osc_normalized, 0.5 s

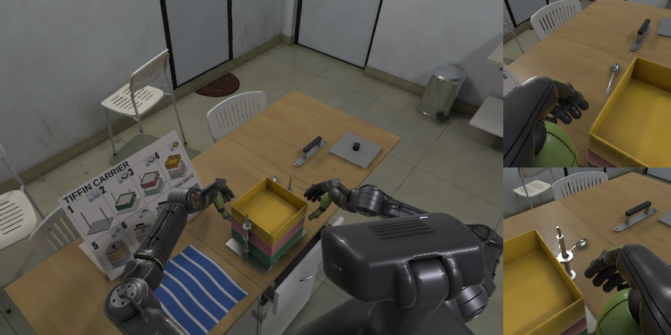R 491 -250 174, 33 53 -78, 84 -54 -1, 66, tips 5 7 123, 20 90 125, 3 86 125, -13 85 121, -28 88 109. L 601 -39 173, -25 -52 -82, -92 40 3, 66, tips 5 -8 123, 19 -91 125, 3 -86 125, -12 -86 122, -28 -88 109. Base. Camera -76 281 1058, 62 -36 -69, -49 -87 1

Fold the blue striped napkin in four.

[-0.026, -0.051, 0.560, 0.000, 0.000, 0.000, -0.34, 0.023, 0.007, 0.007, 0.007, -0.002, 0.000, 0.000, 0.000, 0.000, 0.000, 0.000, 0.000, 0.000, 0.000, 0.000, 0.026, 0.046, 0.546, 0.000, 0.000, 0.000, -0.34, 0.026, -0.002, 0.008, 0.001, 0.007, 0.006, 0.006, 0.004, 0.000, 0.000, 0.000, 0.000, 0.000, 0.000, 0.000, 0.000, 0.000, 0.000]
